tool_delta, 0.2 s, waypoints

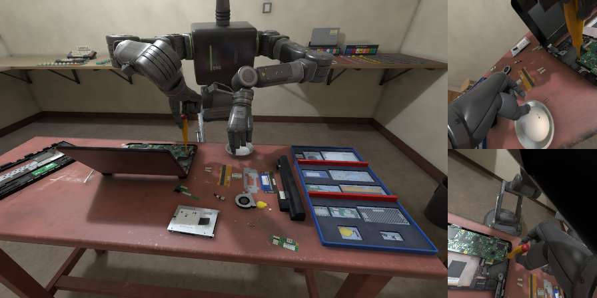R -130 261 566, -7 100 7, 32 -4 95, 8, tips 15 30 124, 16 60 126, 7 45 63, -10 43 56, -22 41 51. L 28 355 559, 0 100 0, 19 0 98, 9, tips 15 -30 125, 15 -64 126, 6 -43 75, -10 -40 66, -21 -39 60. Base. Camera 399, -1 54 84, 100 2 0

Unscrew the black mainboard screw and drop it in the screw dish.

R501501501502502465492t501510497i501490497m500500500r500499501l500500500 L501500500500501500501t500500499i501500500m499500500r500501499l500500499 B500500500
